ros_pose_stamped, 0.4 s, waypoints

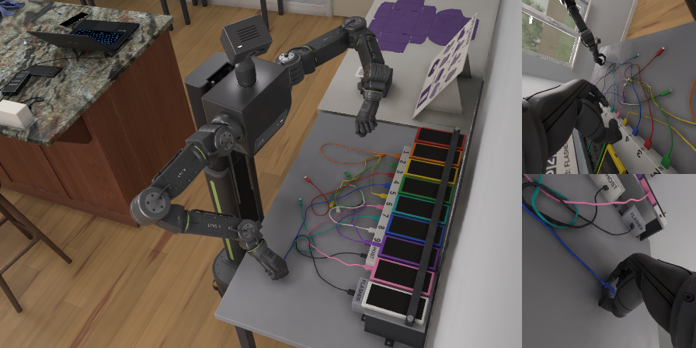R 356 -355 -2, 2 -14 -99, 99 16 0, 2, tips 15 28 91, 16 49 91, 5 37 58, -8 34 52, -18 33 47. L 400 180 196, 34 -6 -94, 18 98 0, 15, tips 14 -20 91, 14 -59 92, 6 -37 62, -8 -34 56, -17 -33 50. Base. Camera 957 -1023 1370, -47 53 -71, 81 57 -11
right_pose: {position: {x: 0.3564, y: -0.3546, z: -0.0017}, orientation: {x: 0.648, y: 0.758, z: -0.046, w: 0.053}}
right_gripper: {position: 0.0022}
right_thumb: {thumb_x: 0.0152, thumb_y: 0.0279, thumb_z: 0.0906}
right_index: {index_x: 0.0155, index_y: 0.0485, index_z: 0.0915}
right_middle: {middle_x: 0.0053, middle_y: 0.0369, middle_z: 0.0579}
right_ring: {ring_x: -0.0082, ring_y: 0.0337, ring_z: 0.0519}
right_little: {little_x: -0.0179, little_y: 0.0334, little_z: 0.0469}
left_pose: {position: {x: 0.4004, y: 0.1801, z: 0.1963}, orientation: {x: 0.087, y: 0.980, z: -0.015, w: 0.176}}
left_gripper: {position: 0.0152}
left_thumb: {thumb_x: 0.0141, thumb_y: -0.0198, thumb_z: 0.0907}
left_index: {index_x: 0.0140, index_y: -0.0588, index_z: 0.0915}
left_middle: {middle_x: 0.0055, middle_y: -0.0365, middle_z: 0.0619}
left_ring: {ring_x: -0.0080, ring_y: -0.0336, ring_z: 0.0555}
left_little: {little_x: -0.0174, little_y: -0.0329, little_z: 0.0501}
base: {forward: 0.0000, left: 0.0000, turn_left: 0.000}

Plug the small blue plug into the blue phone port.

right_pose: {position: {x: 0.3564, y: -0.3545, z: 0.0022}, orientation: {x: 0.648, y: 0.758, z: -0.046, w: 0.053}}
right_gripper: {position: 0.0005}
right_thumb: {thumb_x: 0.0182, thumb_y: 0.0528, thumb_z: 0.0724}
right_index: {index_x: 0.0209, index_y: 0.0255, index_z: 0.0729}
right_middle: {middle_x: 0.0053, middle_y: 0.0369, middle_z: 0.0546}
right_ring: {ring_x: -0.0081, ring_y: 0.0337, ring_z: 0.0490}
right_little: {little_x: -0.0174, little_y: 0.0336, little_z: 0.0440}
left_pose: {position: {x: 0.4005, y: 0.1798, z: 0.1963}, orientation: {x: 0.087, y: 0.980, z: -0.016, w: 0.176}}
left_gripper: {position: 0.0151}
left_thumb: {thumb_x: 0.0140, thumb_y: -0.0200, thumb_z: 0.0907}
left_index: {index_x: 0.0137, index_y: -0.0592, index_z: 0.0914}
left_middle: {middle_x: 0.0056, middle_y: -0.0365, middle_z: 0.0620}
left_ring: {ring_x: -0.0081, ring_y: -0.0337, ring_z: 0.0549}
left_little: {little_x: -0.0177, little_y: -0.0329, little_z: 0.0496}
